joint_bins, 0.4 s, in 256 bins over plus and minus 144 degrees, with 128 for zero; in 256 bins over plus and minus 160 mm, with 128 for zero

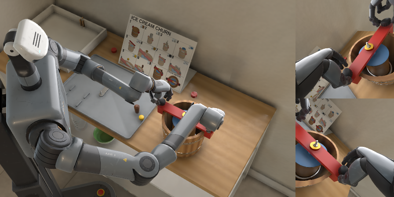R joints 62 32 -64 66 78 -46 -12, 702 -46 234, 0 -1 -100, 61 79 -1, 33, tips 17 21 124, 26 71 124, 6 72 124, -13 40 64. L joints 20 33 -45 114 1 -93 76, 534 135 243, 1 0 -100, -92 -39 -1, 33, tips 17 -21 124, 26 -70 125, 6 -72 124, -13 -40 64. Torso joints 845. Base. Camera 260 -834 1572, 13 59 -79, 97 -23 -2

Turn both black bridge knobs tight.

132 120 134 109 143 116 93 65 128 129 128 128 125 128 128 125 128 128 128 128 130 121 128 122 123 116 141 69 128 129 128 128 130 128 128 131 128 128 128 128 128 128 128 128
